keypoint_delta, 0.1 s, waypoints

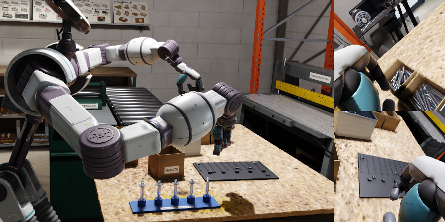R 205 476 1497, -5 100 1, 34 1 94, 14, tips 24 34 134, 26 82 136, 9 55 93. L 130 394 2149, 0 100 0, -100 0 0, 8, tips 24 -38 133, 26 -79 136, 9 -54 93. Base. Camera 615, 1 21 98, 100 -4 0

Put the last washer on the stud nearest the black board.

R570500596498499503495499494t500500500i500500500m500500500 L500499501505501498496501498t500500500i500500500m500500500 B500500501
